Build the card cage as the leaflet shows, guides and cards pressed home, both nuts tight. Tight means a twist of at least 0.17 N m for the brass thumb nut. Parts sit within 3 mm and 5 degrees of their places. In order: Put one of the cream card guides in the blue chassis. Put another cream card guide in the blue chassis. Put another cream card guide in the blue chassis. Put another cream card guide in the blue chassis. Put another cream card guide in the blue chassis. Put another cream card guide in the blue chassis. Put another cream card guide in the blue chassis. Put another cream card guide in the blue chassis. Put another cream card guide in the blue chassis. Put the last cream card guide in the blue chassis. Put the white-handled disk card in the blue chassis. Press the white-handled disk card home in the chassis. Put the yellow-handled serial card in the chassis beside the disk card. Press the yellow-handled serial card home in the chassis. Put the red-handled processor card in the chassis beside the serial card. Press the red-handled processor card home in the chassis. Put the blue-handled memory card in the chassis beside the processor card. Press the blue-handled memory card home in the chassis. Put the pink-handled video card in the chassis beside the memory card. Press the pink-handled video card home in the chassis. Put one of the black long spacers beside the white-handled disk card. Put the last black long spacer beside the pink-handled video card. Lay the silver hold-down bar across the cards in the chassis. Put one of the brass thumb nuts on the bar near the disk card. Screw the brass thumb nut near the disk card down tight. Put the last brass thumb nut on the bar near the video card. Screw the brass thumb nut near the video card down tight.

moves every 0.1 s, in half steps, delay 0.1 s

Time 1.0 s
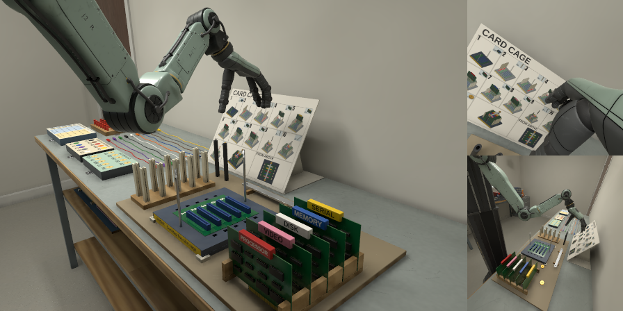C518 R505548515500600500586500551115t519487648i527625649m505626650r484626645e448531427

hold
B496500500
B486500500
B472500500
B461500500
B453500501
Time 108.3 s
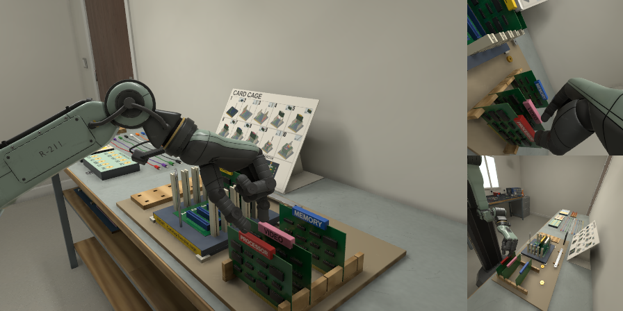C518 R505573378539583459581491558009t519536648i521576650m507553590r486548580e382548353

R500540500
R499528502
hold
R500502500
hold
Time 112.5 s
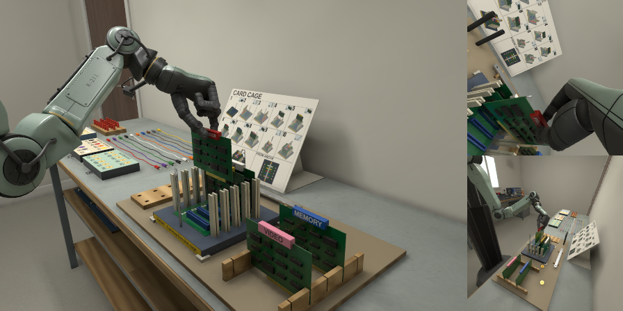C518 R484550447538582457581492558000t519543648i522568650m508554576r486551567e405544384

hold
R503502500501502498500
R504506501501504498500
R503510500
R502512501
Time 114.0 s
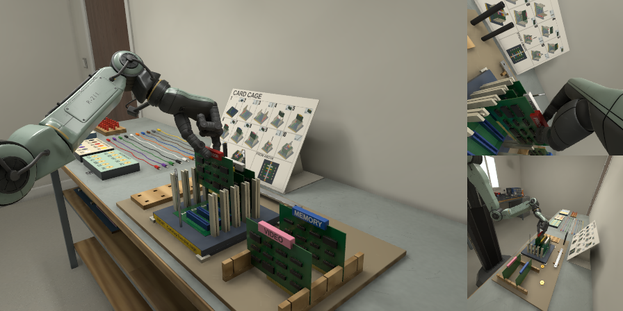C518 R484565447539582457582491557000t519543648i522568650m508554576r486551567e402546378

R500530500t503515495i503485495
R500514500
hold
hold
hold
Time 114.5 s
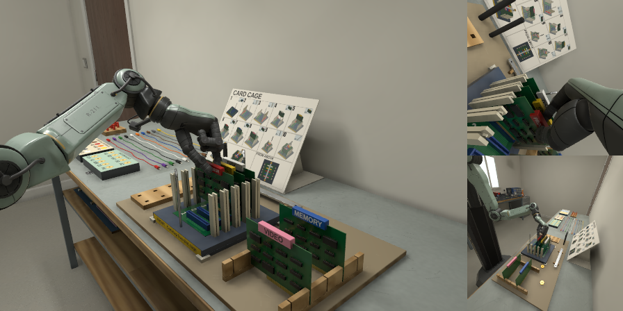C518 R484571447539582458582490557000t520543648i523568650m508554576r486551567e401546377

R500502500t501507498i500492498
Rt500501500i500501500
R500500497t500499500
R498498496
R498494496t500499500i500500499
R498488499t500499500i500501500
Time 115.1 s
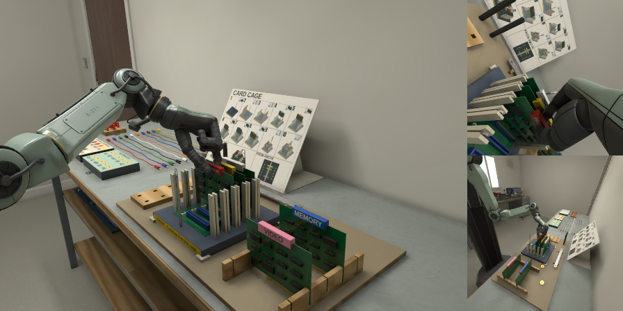C518 R484571447539582458582491557002t519542648i522571651m508554576r486551567e401546377

R500480500t501497500i500503500
R500476500
R500484500t500498500i499502500m500500502r500499502
Rm500499507r500499506
Rm500500506r500497508
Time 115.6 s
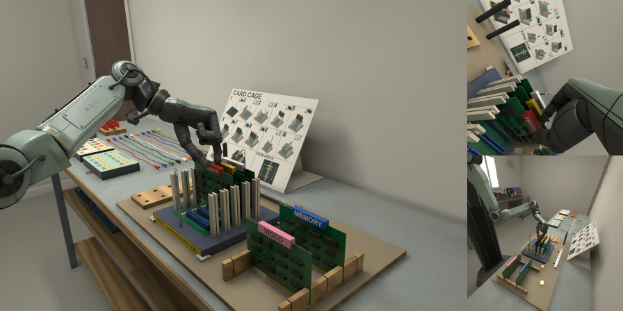C518 R484566447539582458582491557006t520539648i522574650m508554577r486551568e402546378

Rm500500506r500498508
R500498500502500501500t500501500i500497500m499499508r500499507
R504496495510498510500t500504500i500494500
R508496489518496519500i500494500
R514494485527496528500t500504500i501494500
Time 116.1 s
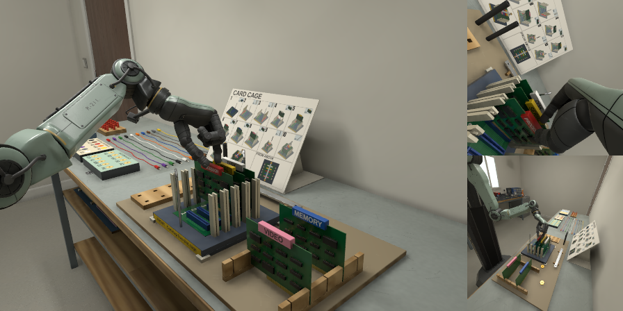C518 R484566446535586462582492557001t520541648i521570651m508552589r486548580e402546376

R515492484532494531500t500504500i501494500
R516490482535494534500t500504500i501494499
R516492482533494532500t499504500i500496499
R514496485528494529500t500504500
R508504489523496522500t500504500
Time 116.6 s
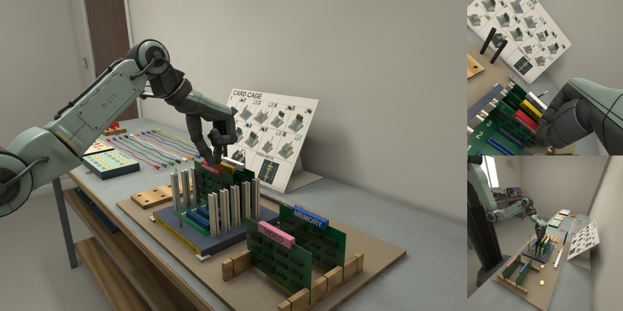C518 R487565443511599489580498560000t520546649i522563650m507552589r486549580e406546372

R505514494513498512500t500502499i500498499
R501524498t500504499i501495499m500500497r500500497
R499530502m501500496r500500496
R497534500t501507498i502492498
R498530499t501511496i502489496m500500496r500500497
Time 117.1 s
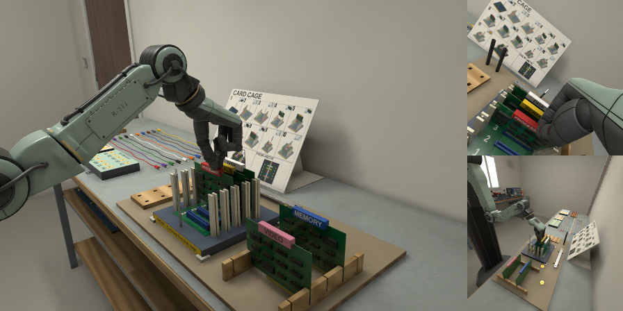C518 R488568442501600501579499562000t519547649i522562650m508552586r486549577e407547370

Rt501510497i501491497m500500496r500500497
Rt501511497i501490497m500500496r500500497
Rm500500496r500501497
R497522500r500501497
R497500500t502506498i501497499m500500501r500500501
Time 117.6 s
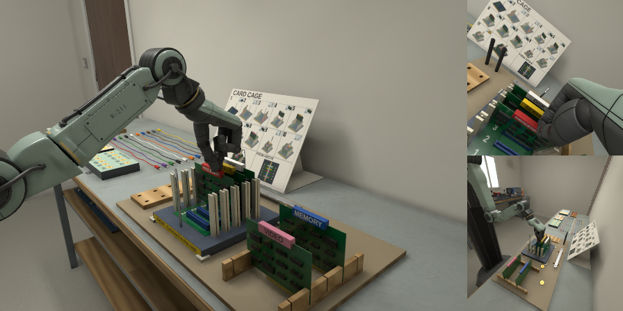C518 R488568442501600501579498561000t519547649i523561650m508553581r486549573e407547369

R500474500t501496499i499509501m500500506r500499505
R517452488494500495500t501490500i498516501m500499509r500499507
R535442466490502490500t500490500i497519501m500500507r500500506
R551468446484502485500i499510499
R565500434480504480500t500497500
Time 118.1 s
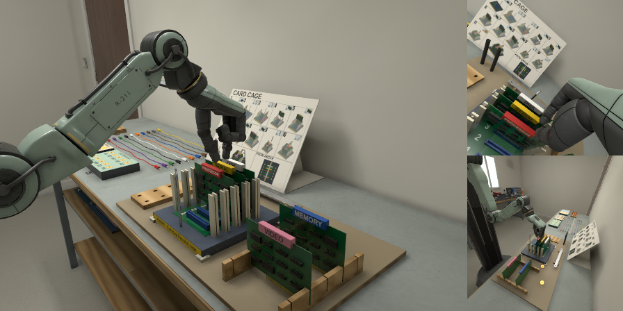C518 R492559439504600497579499561004t520539649i521573651m508552588r487548578e411546372

R570518433480504480500m500500501
R570520433478504479500
R570518433478502479500
R572518431478502479500
R572518431478504476500
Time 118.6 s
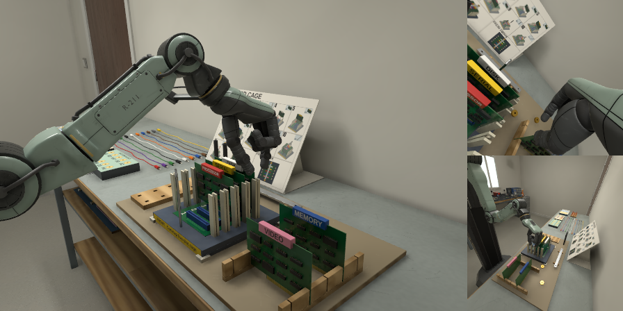C518 R514562417523594476580495559009t520536649i521576650m508552590r487549579e413546369

R569522432480504477500
R565534436481502478500
R556544445482502481500
R532550467488502489500
R511550488496500495500
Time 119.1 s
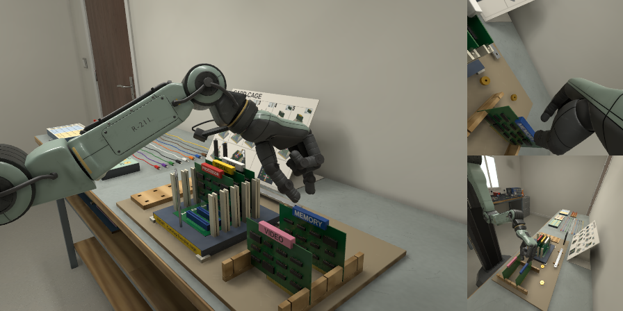C518 R532571399538583459581492558009t520536649i521576650m508552590r487549579e412546366

R502546501
R499538502
R499522502
R500508500
hold
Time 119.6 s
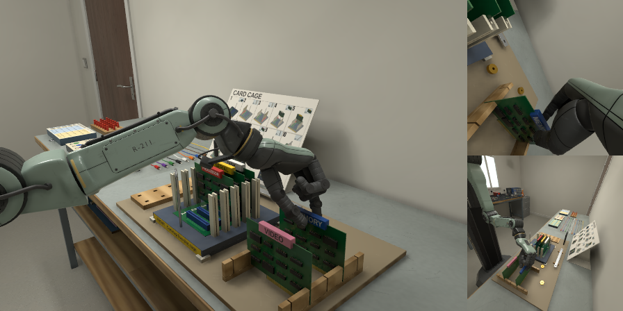C518 R532580399539582459581491558009t520536649i521576650m508552590r487549579e411547366

hold
Rt500503500i500496500
Rt500505500i500494500
Ri501494500
Rt500504500i501494500
Rt500504500i501494500
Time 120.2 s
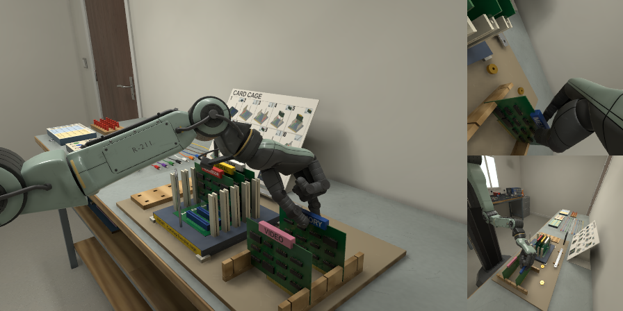C518 R532580399539582459581491558002t520540649i521571651m508552590r487549579e411547366

Rt500504500i500499499
Rt500505498i501493497m500500499
Rt501510496i502488495m500500496r500500497
Rt501514495i503483494
Rm500500496r500500496
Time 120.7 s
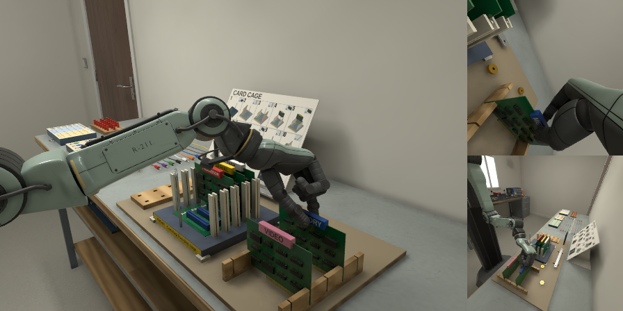C518 R532580399539582459581491558000t520542648i522569650m508552588r487549579e411547366

R497488500m500500496r500500497
R497466500m500500496r500500497
R500450500m500500496r500500497
R501444498
R497436500500500500500m500500496r500501497
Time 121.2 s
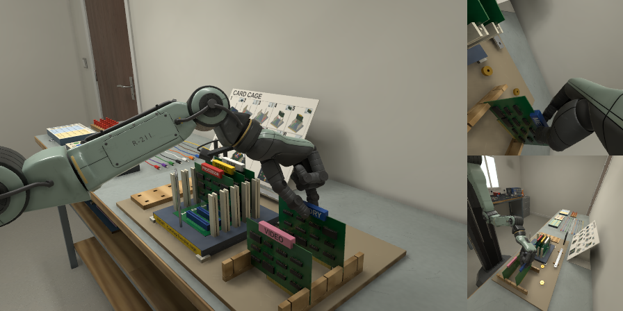C518 R532572399539582459581491558000t520543648i522568650m508552581r487549573e412546366

R494422505
R484416515m500500497r500501497
R466418529m500501498r500501497
R446430542
R432448554
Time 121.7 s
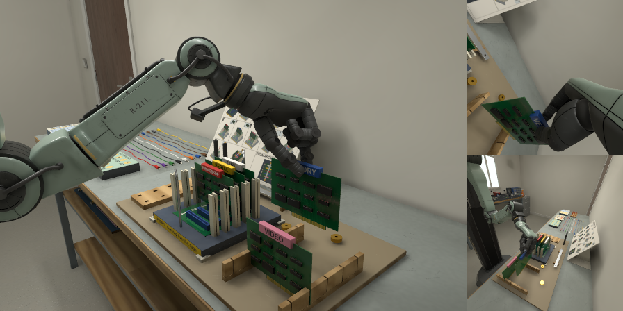C518 R528553402540582459581490559000t520543648i522568650m508553577r487550569e415545369

R426464559
R423470562
R423472562
R423472562
R422472564
